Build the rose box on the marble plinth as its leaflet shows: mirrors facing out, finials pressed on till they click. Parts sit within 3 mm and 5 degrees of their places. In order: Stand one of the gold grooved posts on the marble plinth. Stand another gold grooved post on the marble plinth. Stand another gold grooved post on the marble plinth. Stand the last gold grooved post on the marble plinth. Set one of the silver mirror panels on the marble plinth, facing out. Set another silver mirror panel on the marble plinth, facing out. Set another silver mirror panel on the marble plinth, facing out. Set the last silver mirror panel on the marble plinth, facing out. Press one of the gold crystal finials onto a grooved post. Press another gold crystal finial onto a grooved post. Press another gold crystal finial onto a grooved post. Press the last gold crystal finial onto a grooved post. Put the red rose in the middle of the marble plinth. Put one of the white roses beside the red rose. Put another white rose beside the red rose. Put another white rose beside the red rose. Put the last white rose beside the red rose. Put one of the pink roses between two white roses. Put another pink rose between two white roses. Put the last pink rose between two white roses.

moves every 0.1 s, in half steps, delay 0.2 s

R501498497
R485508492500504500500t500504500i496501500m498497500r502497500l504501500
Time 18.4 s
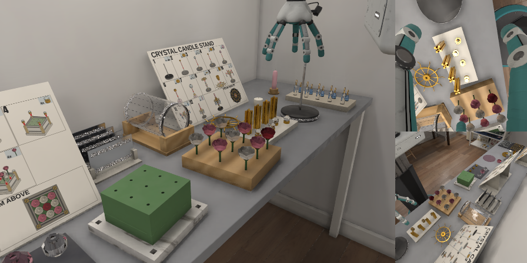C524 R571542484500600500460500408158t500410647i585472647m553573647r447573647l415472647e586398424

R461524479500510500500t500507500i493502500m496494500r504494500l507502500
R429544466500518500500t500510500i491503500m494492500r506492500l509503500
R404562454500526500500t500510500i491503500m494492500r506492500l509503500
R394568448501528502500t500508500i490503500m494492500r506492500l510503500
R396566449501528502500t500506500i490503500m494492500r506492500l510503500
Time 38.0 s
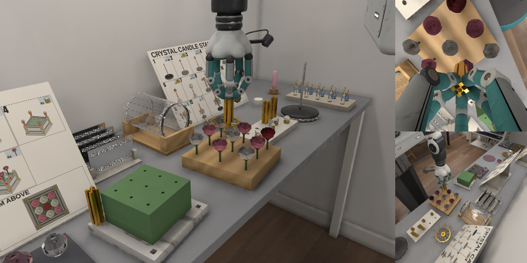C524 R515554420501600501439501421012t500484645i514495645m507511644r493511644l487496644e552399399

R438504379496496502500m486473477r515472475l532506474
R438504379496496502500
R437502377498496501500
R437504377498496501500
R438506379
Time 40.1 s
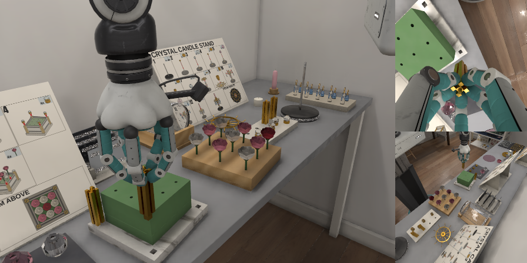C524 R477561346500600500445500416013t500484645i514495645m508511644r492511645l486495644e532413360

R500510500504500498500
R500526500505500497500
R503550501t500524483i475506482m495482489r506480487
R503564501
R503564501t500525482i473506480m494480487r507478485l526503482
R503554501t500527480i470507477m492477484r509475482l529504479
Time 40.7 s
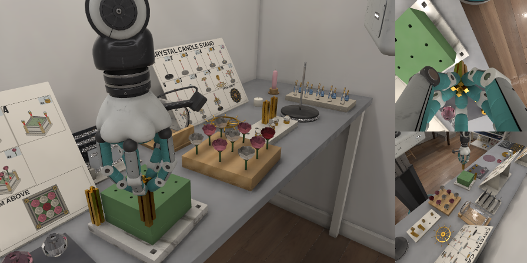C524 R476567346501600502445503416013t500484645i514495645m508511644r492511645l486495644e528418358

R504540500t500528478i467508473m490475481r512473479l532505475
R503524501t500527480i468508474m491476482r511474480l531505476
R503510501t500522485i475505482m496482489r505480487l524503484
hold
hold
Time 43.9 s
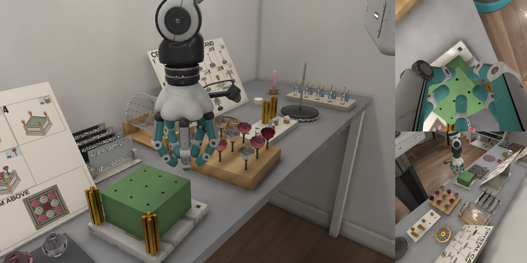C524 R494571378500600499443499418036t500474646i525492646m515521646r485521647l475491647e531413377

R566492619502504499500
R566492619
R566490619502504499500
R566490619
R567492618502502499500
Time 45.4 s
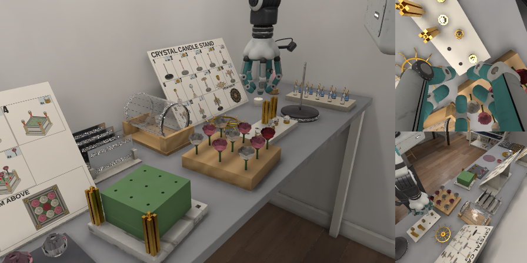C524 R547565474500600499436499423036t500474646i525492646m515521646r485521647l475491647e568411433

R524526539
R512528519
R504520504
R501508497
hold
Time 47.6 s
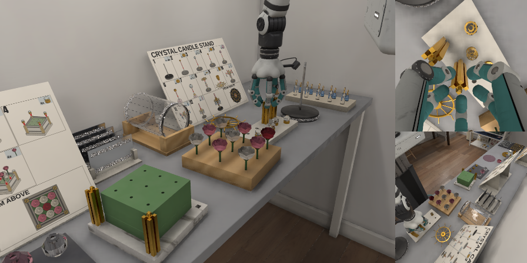C524 R555583489500600500434500425036t500474646i525492646m515521646r485521647l475491647e571428448

Rt500505500i496501500m497496500r503496500l505502500
Rt500508500i492502500m495494500r505493500l508503500
Rt500510500i490503500m494492500r506491500l510504500
Rt500505500i493502500m497496500r503495500l505502500
Rt500505500i495501500m497496500r503496500l506502500
Rt500505497i493502496m495494496r505493495l507502496
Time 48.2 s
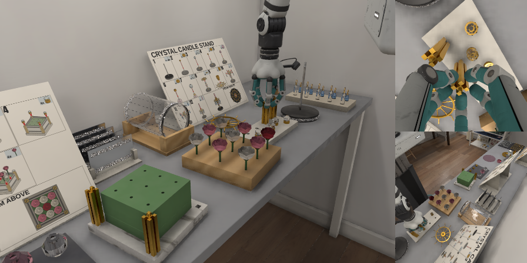C524 R555583489500600500434500425022t500482647i519494647m511515647r489515647l482494647e571428448

Rt500516490i479507485m486481485r514480484l522507485
R501496497t500525482i468510474m480472473r521471472l532510473
R501478497t500526482i468510473m481472473r520471472l533510472
R501462497t500526481i467510472m482471472r519470471l534509471
R501460497t500527481
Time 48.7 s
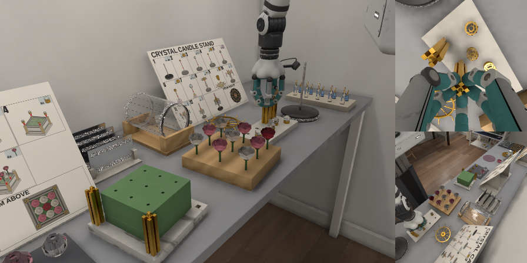C524 R555583489500600500434500425013t500484646i514496645m507512645r493512646l486497645e571428448

R501468497r518470471l534508472
R502482499i467509472
Rl534507472
Rm483471473
hold
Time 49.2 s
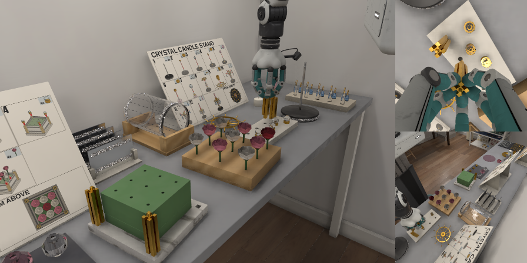C524 R555575489500600500434500425012t500485646i514497645m507512645r494512645l487497645e572422444

R497494495
R484482481500506500500i466508472r517469472
R469468464500516500500
R449452443500524500500
R432442426500532500500
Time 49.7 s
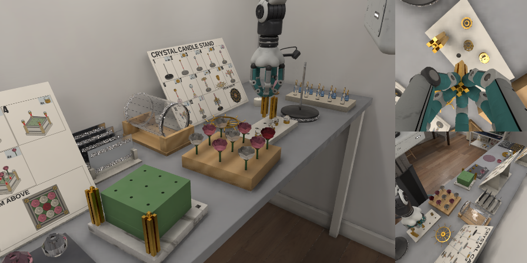C524 R553573487500600500431500427012t500484646i514496645m507511645r494511645l487497645e571421443

R421442416500536500500t500527480m484471474r516470472l534507471
R418448411500538500500
R417456409498540501500
R415462408498540501500
R412472407498542501500
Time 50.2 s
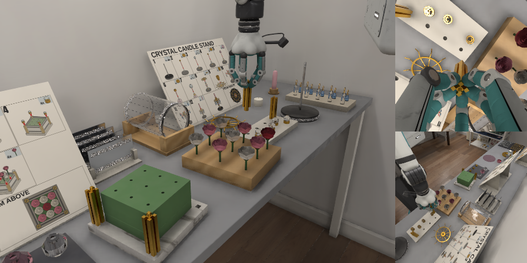C524 R533559466501600501412501452012t500484646i514496645m507511645r493511645l487497645e563408427

R410482404498542501500t500528479m485472475r516470473
R410490404498542501500
R409494407499542503500
R409500407499542503500
R410504404498542501500i466508471r515470473l535506471
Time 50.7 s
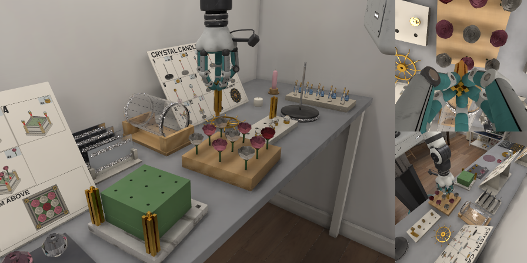C524 R509554441501600500401501490012t500484646i514496645m507511645r493511645l487497645e552404411

R410510404498542501500
R409514407498542501500
R413518409498542501500m486472476r515470474
R416520412499540503500
R426520423499534503500
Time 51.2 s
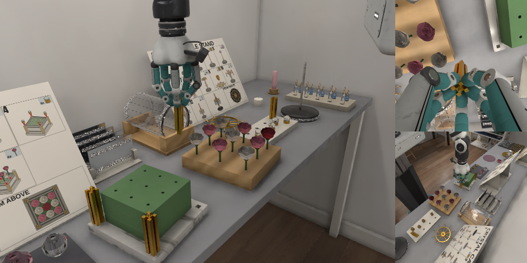C524 R483556415501600500404501529012t500484646i514496645m507511645r493511645l487496645e539408397

R439516436498528501500
R458510456498520501500t500529479m486473477r514470475
R474506475499512503500
R490502489499506503500
R498500496
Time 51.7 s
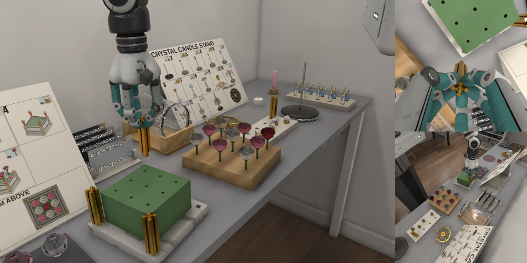C524 R467561398501600500415500553012t500484646i514496645m507511645r493511645l487496645e529417388

hold
hold
Rt500529478m487473477r513470475l535506470
hold
R504498503
R504498504i465508470m488473478
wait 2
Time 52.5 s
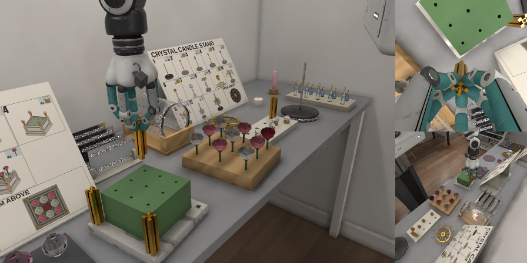C524 R466561397500600500416500554012t500484646i514496645m507511645r493511645l487496645e528418387

Rr512471476l536505470
hold
R504504503499500498500
R502516504497502495500
R502536504496502493500t500530477m489473479
R502558504
R504566503
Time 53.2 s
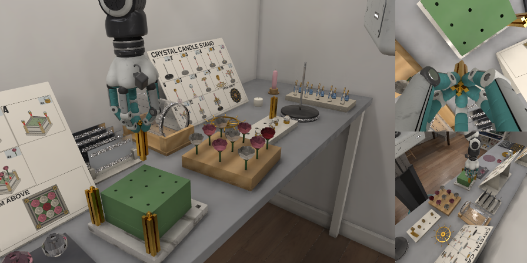C524 R466563398502600499416502555012t500484646i514496645m507511645r493511645l487496645e527419388

R503560501
R503546501i465507470m489474480r511471477
R503534501
R503518501
hold
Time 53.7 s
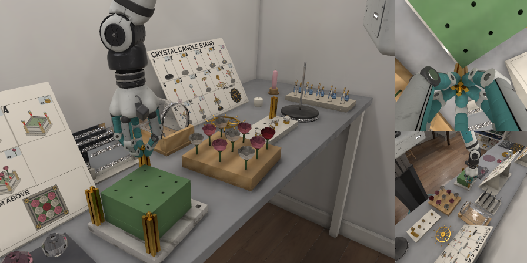C524 R466579398504600498417504555012t500484646i514496645m507511645r493511645l487496645e520431389

hold
R503498501
hold
R503504501t500517490i480504487m494486492r507485491l521503487
R503510501t500499500i499500500m500499500r500499500l501500500
R503512501i501500500m500500499r499500500l499500500
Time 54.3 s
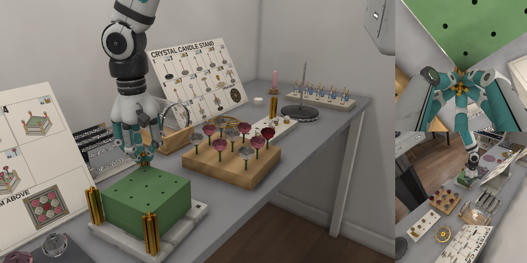C524 R466581398504600498417504555012t500484646i514496645m507511645r493511645l487496645e519433389

Rm500500499r500500499
Rt500500499i500500499m500500499r500500499l500500499
Ri500500499m501500499r499500499l500500499
Rt500496499i504499499m503504499r496504499l496498499
Rt500495500i506498500m505506501r494507500l493497500
Rt500495500i506498501m505506502r494506501
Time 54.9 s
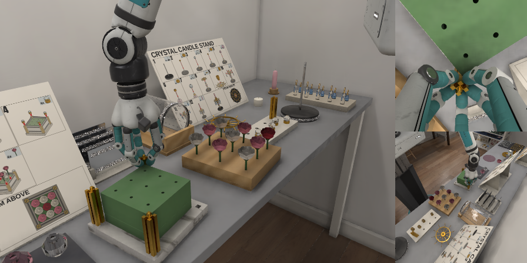C524 R466583398504600498417504555017t500481646i516495645m508513645r492513645l484495646e518435389

Rt500498501r497504502l496499501
Ri503498502r499501501
hold
Rt500501500
R503482501
R503456501i502498501
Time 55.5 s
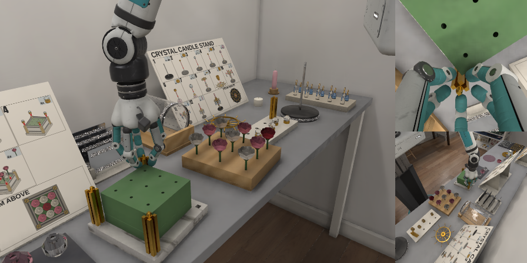C524 R466583398504600498417504555032t500476647i522494646m514519646r486519646l477493646e518435389

R511442508501500502500t500498500i503498501m502502500r499502500l498499500
R525446523502502504500i502499500
R545464547502502504500t500498500
R569482571502502504500
R586492589
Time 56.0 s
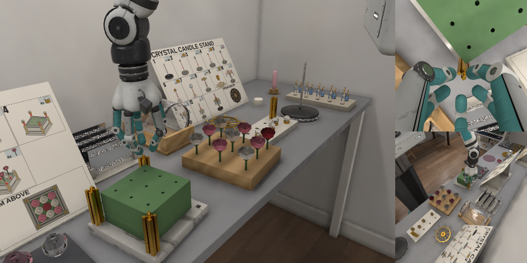C524 R468573400502600499417502556034t500475647i525492647m515520646r486520646l476492646e523426390

R595492598501504502500
R599490601
R601488600502504499500
R599490601502504499500
R600490602500504500500
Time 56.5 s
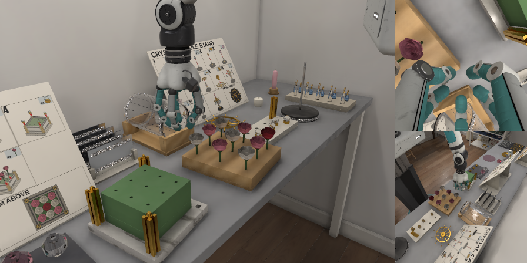C524 R490570423500600500418500558036t500474647i525492647m516521646r485521646l475492646e534417404

R598490603500504500500
R600490602501504497500
R600490602501504497500
R599490601502504499500
R597490602502504499500
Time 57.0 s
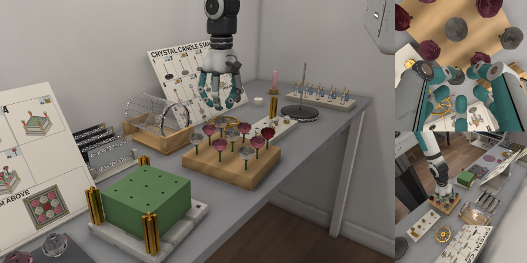C524 R517568451499600499420500561036t500474647i525492647m516521646r485521646l475492646e549413421

R597490602502504499500
R598490603501504497500
R600490602501504497500
R594490596502504499500
R583492586502504499500
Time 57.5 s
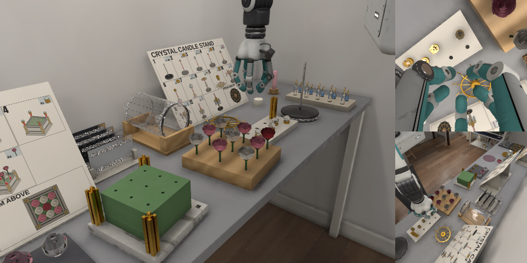C524 R543565478500600499423500563036t500474647i525492647m516521646r485521646l475492646e566413435

R565502568
R545520547
R526528525
R512524510
R503514501502502499500
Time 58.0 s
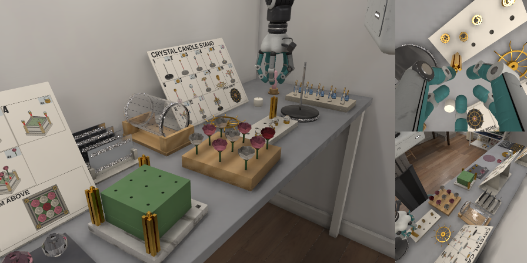C524 R563566499500600500424500565036t500474647i525492647m516521646r485521646l475492646e579419444

hold
hold
hold
hold
hold
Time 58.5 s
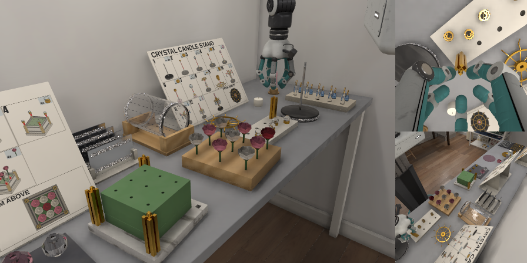C524 R565570501500600500425500566036t500474647i525492647m516521646r485521646l475492646e579422447

R501498497
R499498494
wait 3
R501526497
R501554497
R501554497
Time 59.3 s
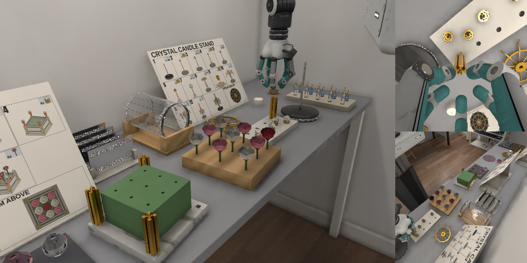C524 R564570500500600500425500566036t500474647i525492647m516521646r485521646l475492646e579422446

R502538499
R502524499
R503516496
R503508496
hold
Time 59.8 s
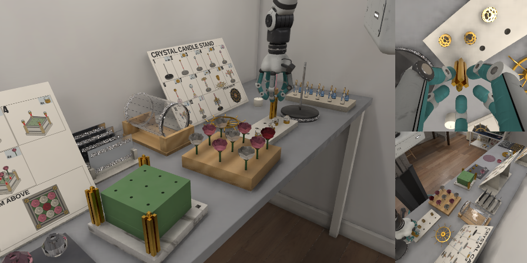C524 R564582500500600500425500566036t500474647i525492647m516521646r485521646l475492646e577431451

hold
Rt500502500i498501500m499500500r501499500l501500500
Rt500505500i495502500m497497500r503496500l504501500
Rt500508500i492503500m495494500r505493500l507502500
Rt500510500i490504500m494491500r506491500l510503500
Rt500505500i494502499m494492500r503496500l509503500
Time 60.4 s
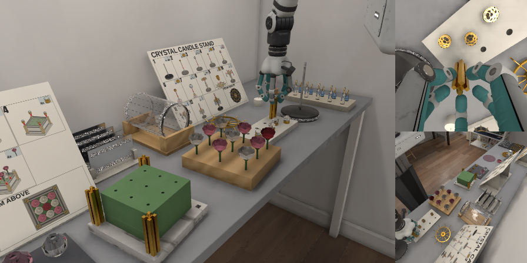C524 R565583500500600500425500566031t500477647i522493647m514520646r487519647l477492646e577432452

Rt500505500i494502499m497496500r503495500l505502500
Rt500502499i497501499m499499499r502497499l501500500
Rt500513493i483505490m491487490r510486490l514505491
R501496497t500521486i472509479m484476480r517476479l526509480
R501478497t500523485i470510477m483475478r518474477l528509478
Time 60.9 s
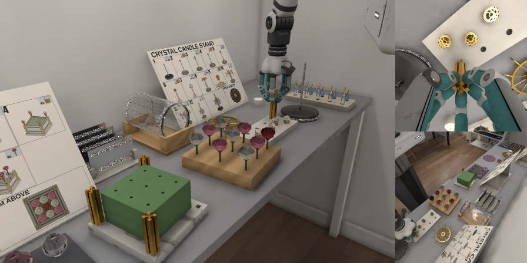C524 R565583500500600500425500566018t500483647i516495648m510514647r490514648l485495647e577431452

R501460497t500523484i470509477r517474477l528508478
R501460497t500525483i468509474m484473476r518472475l530508476
R501468497t500525482i467509473r518471474l531508475
R501482497t500526481i466510472m484472475r518471473l532508474
Rr517471473
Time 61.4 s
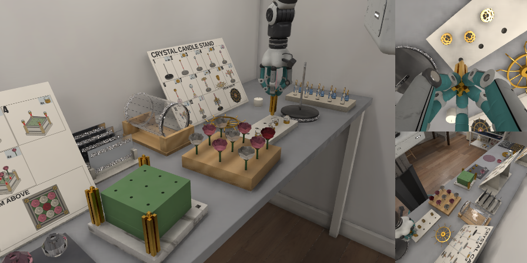C524 R565576500500600500425500566013t500485646i514496646m507512645r493512646l486496645e578427449

hold
hold
R488482477500508500500
R475464450500516500500
R458448420500524500500
R448442399500532500500i466509472m485471475r517470473
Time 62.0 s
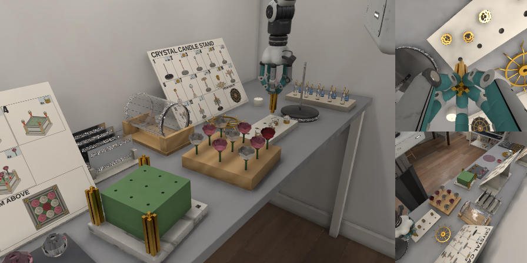C524 R564574499500600500426500568013t500485646i514496646m507512645r493512645l487496645e578424447

R440446387500538500500
R437456382498540501500
R436466380498540501500
R437474377498540501500r516470473l533507473
R436478375498540501500
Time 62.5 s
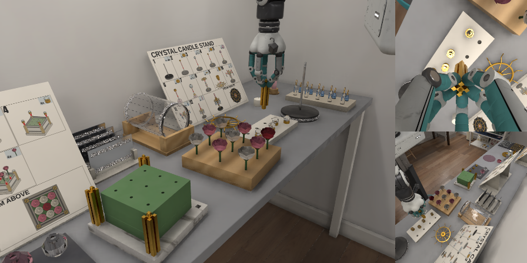C524 R549561472500600500450500587013t500485646i514496646m507512645r493512645l487496645e570408430

R434480376498540501500
R434482376498542501500
R433488374498542501500t500528480i465510471m486471475
R433494374499542503500
R434498376499542503500
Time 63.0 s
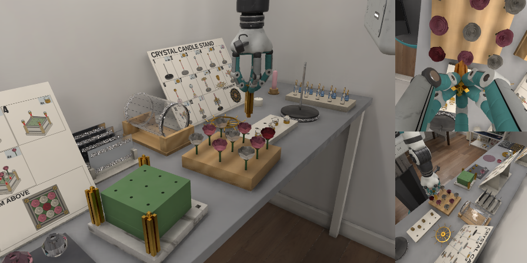C524 R531555439501600500486500599013t500485646i514496646m507512645r493512645l487496645e560399411

R434506376498542501500
R434512376498540501500m487471476r515470474
R433518377496540502500
R434520381496540502500
R445518393498536501500
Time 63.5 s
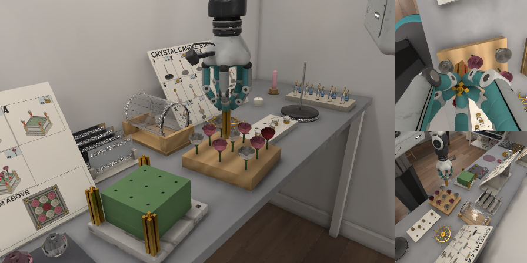C524 R513556406501600501525499597013t500485646i514496646m507512645r493512645l487496645e549399392

R454514411499530503500
R467510438499522503500
R479508461498514501500m488471477r514470475
R491504482
R500500496498502501500
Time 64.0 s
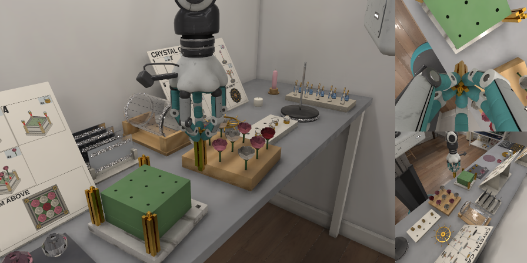C524 R499560380500600501552499585013t500485646i514496646m507512645r493512645l487496645e539404378

hold
hold
hold
Ri465509471m489472478
hold
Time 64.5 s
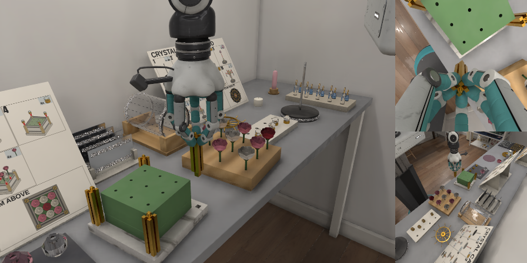C524 R497561377500600500555500584013t500485646i514496646m507512645r493512645l487496645e538405376

R502498504
hold
R504498503t500528479r513470476l533508472
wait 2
R504512500497500504500i465510470m489471478l534508472
R505528502494500505500t500529478i464510469r513470475l534508471
R505548502
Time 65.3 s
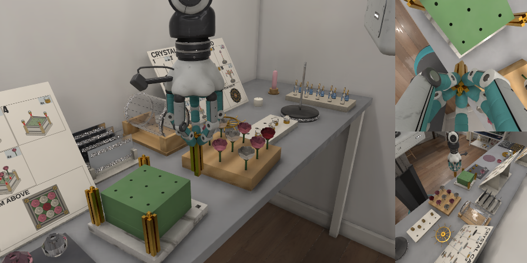C524 R497561378500600500555500584013t500485646i514496646m507512645r492512645l487496645e538405377

R503562501
R502564499
R503556501
R504540500
R503526501
